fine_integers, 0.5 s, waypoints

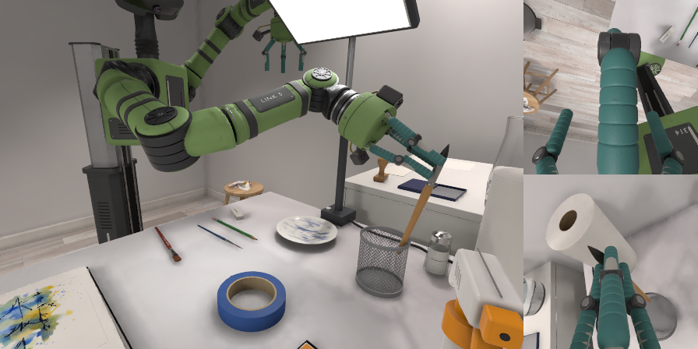R 663 -469 237, 67 -58 -46, -66 -75 0, 16. L 455 36 404, 0 0 -100, 0 -100 0, 102. Camera 430 -883 336, -4 96 -27, 100 5 0
66280,-46851,23747,22603,-8499,13664,1583,45509,3597,40400,31411,35,3,10200

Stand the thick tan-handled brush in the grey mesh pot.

65096,-45634,16361,24290,-9326,11525,130,45501,3604,40400,31411,34,2,10200
